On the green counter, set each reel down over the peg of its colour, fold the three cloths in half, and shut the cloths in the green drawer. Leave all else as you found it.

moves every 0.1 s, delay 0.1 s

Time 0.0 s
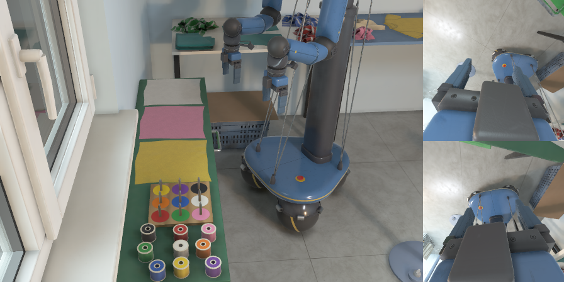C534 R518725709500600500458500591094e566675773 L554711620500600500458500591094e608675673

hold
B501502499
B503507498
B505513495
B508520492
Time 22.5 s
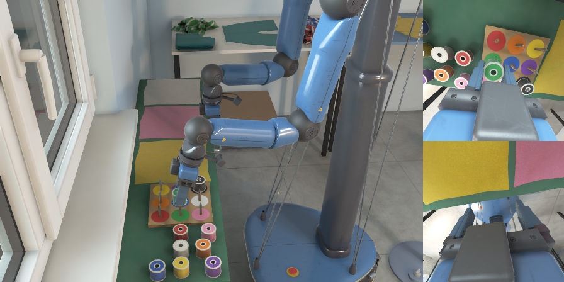C534 R497725594500600500494500600094e564675635 L472719499474597498494501600041e562674526

L500501500
L500503501
L500505501
L500506501
L500505500
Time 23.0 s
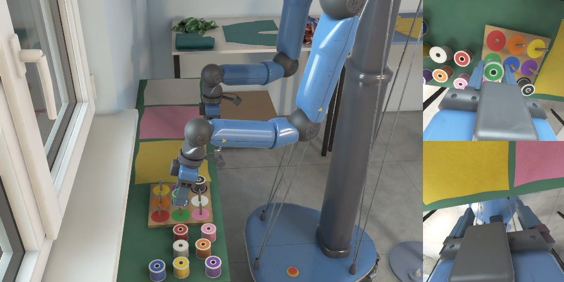C534 R497725594500600500494500600094e564675635 L472720499474597498494501600041e562674526

L500505500
L500505500
L501505500
L501505500
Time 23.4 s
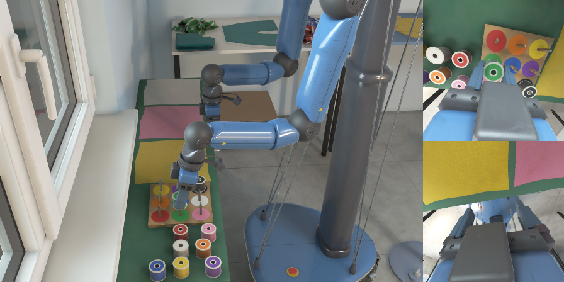C534 R497725594500600500494500600094e564675635 L472723499474597498494501600041e562674527

L500505500
L500505500
L500505500
L500505500
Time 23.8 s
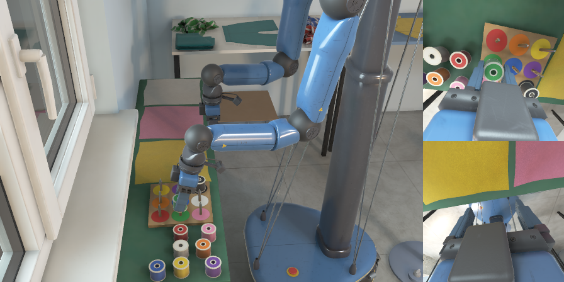C534 R497725594500600500494500600094e564675635 L472726499474597498494501600041e563674527

L500505500
L500505500
L500505500
L501505500
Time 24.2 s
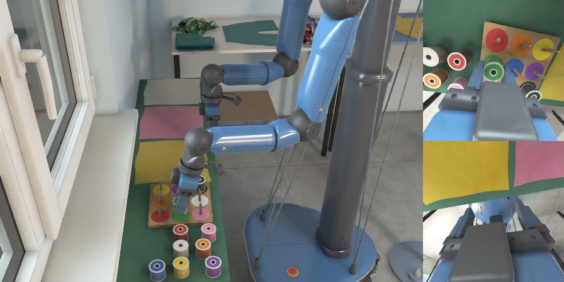C534 R497725594500600500494500600094e564675635 L472728499474597498494501600041e563674527

L501505500
L500505500
L500505500
L500505501
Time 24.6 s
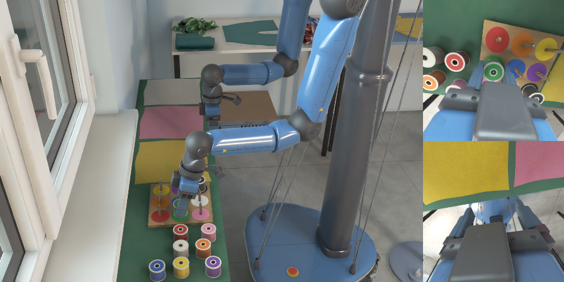C534 R497725594500600500494500600094e564675635 L472730499474597498494501600041e563674527

L500506501
L500505500
hold
hold
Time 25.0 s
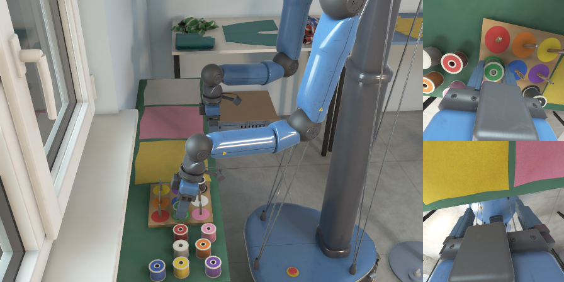C534 R497725594500600500494500600094e564675635 L472733499474596498494500600041e563674527

L500501500500500500513
hold
hold
hold
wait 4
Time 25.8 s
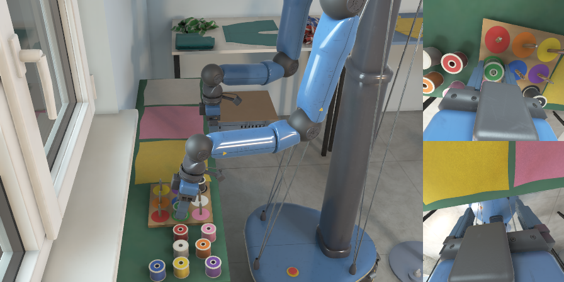C534 R497725594500600500494500600094e564676635 L472733499474596498494500600054e563674527

hold
hold
L501494500
L501488499
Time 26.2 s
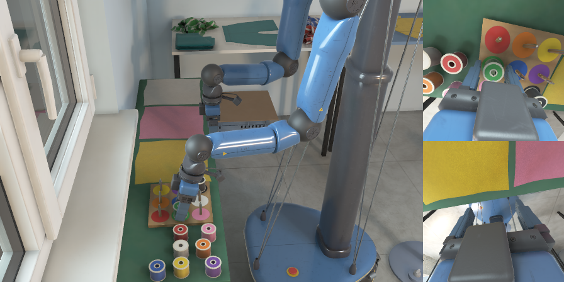C534 R497725594500600500494500600094e564675635 L472732499474596498494500600054e563675527

L499480498
L498474495
L497473488500498500500
L496476481500496499500
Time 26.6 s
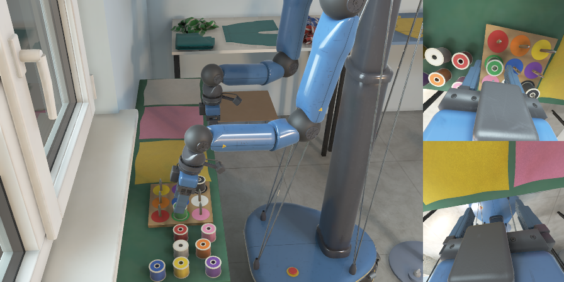C534 R497725594500600500494500600094e564675635 L471722497474596498493501600054e561674526

L494485475501492499500
L494496472501488498500
L494501471501486498500
L494501471501486498500
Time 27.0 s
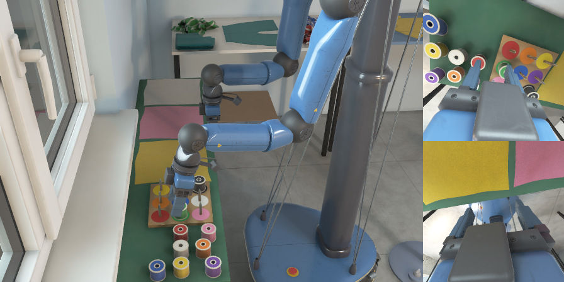C534 R497725594500600500494500600094e564675635 L469718486476597496480500598054e556673522

L494501471501486498500
L494501471500486498500
L494501471500486498500
L494501471501486498500
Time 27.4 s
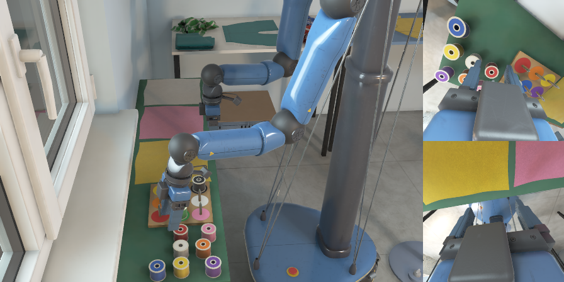C534 R497725594500600500494500600094e564675635 L466719474481598492459499591054e549670517

L494501471501486498500
L494501471501486498500
L494501471501486498500
L494501472500486498500
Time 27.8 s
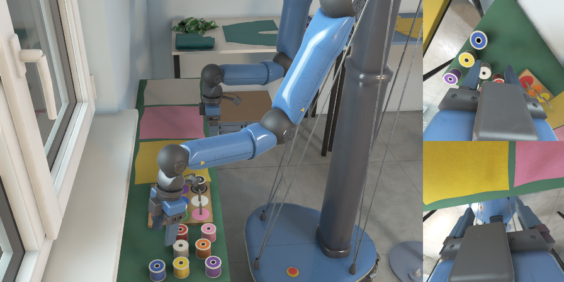C534 R497725594500600500494500600094e564675635 L463720459486599490438499579054e539663507

L494502472500486498500
L495505474501488498500
L496512481500493499500
L498519490
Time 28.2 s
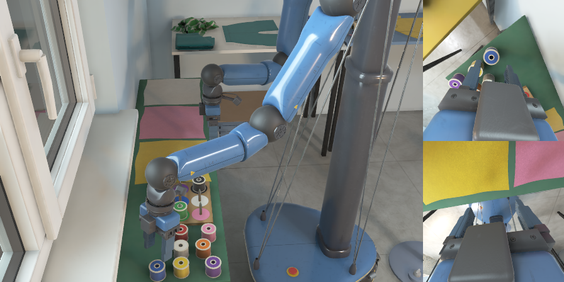C534 R497725594500600500494500600094e564675635 L461722448491599489426500567054e533658501

L499520495
L499517496500500500500
L499514498
L500513499
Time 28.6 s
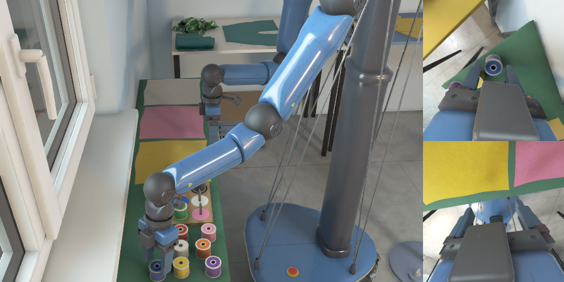C534 R497725594500600500494500600094e564675635 L460730446491599489425501567054e529654498

L501511500
L500508500
L500505500
L500503500
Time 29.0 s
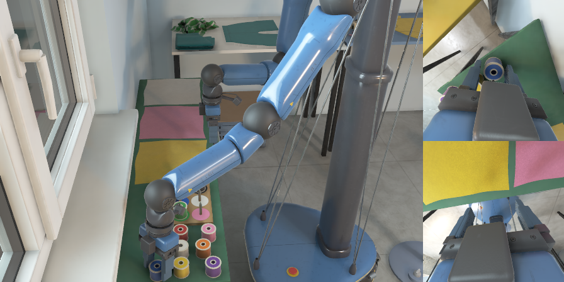C534 R497725594500600500494500600094e564675635 L460735446491599489426501567054e528653496

hold
hold
L500500500
hold
L500500500500500501497
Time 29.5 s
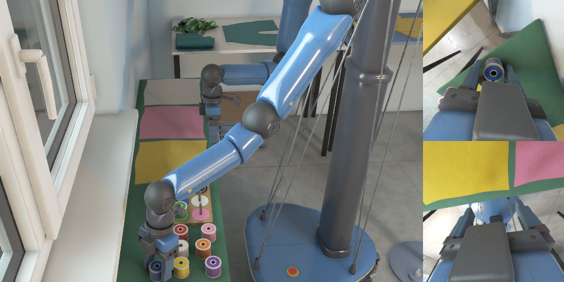C534 R497725594500600500494500600094e564675635 L460736446491599489426501567054e527652496

hold
L500499500500500500500
L500499500
hold
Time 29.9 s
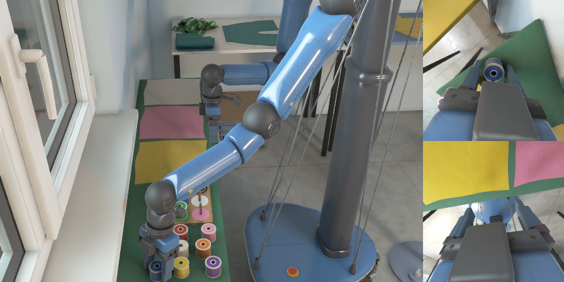C534 R497725594500600500494500600094e564675635 L460736446491599489426500567054e528653496

hold
hold
L500500500500500500497
hold
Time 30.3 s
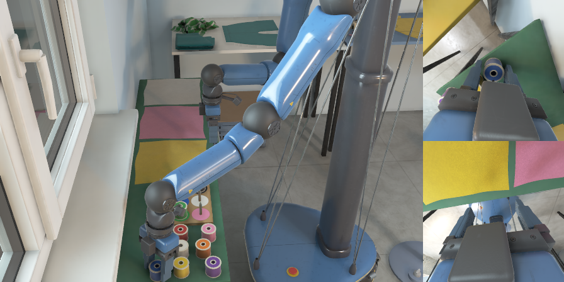C534 R497725594500600500494500600094e564675635 L460736446491599489426500567048e528653496

L500499500500500500497
hold
L501500500500500500497
hold
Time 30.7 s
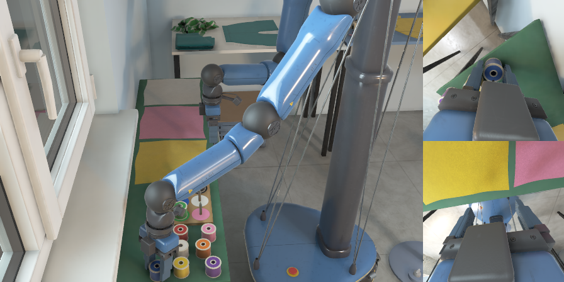C534 R497725594500600500494500600094e564675635 L460736446491599489426500567042e528653496

L500500500500500500497
hold
L500500500500500500497
hold
hold
L500500500500500500497
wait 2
L500494500
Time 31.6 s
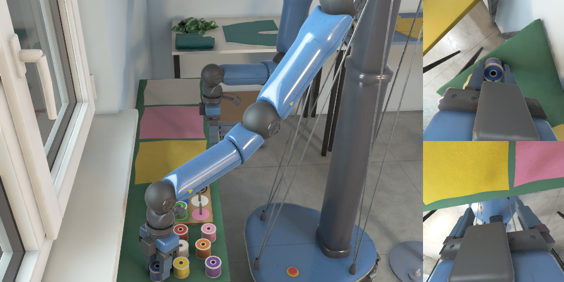C534 R497725594500600500494500600094e564675635 L460736446491599489426500567040e528652496

L500488501
L500480501
L501473502
L502468508
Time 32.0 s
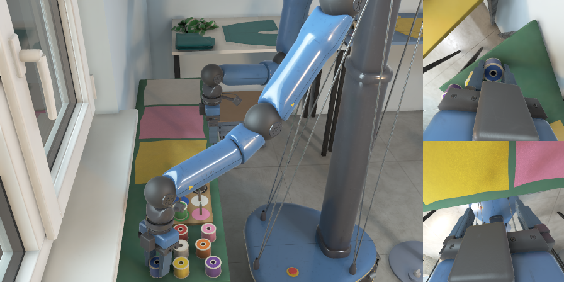C534 R496725594500600500494500600094e564676635 L460731446491599489426500567040e529654498

L502468514
L504478522
L505488530
L506495535
